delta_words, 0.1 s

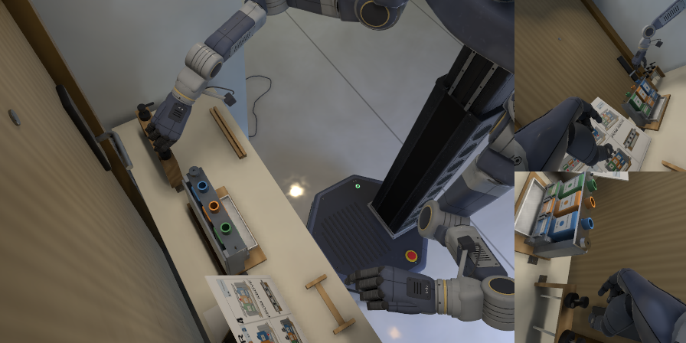R -255 862 588, -59 81 9, -15 -1 -99, 21, tips 15 22 124, 15 72 125, 6 44 75, -10 40 66, -21 39 60. L 194 806 203, -57 82 10, 80 58 -16, 26, tips 15 -18 125, 15 -76 125, 6 -43 74, -10 -40 66, -21 -39 60. Base. Camera 1058, -1 87 50, 100 1 0

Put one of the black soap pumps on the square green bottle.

R down 6 ccw 1 tipright 1 close 1t500499500i500500500m500500500r500500500l499500500 L open 1t500500500i500500499m499500500r500500500l500501500 B500500500
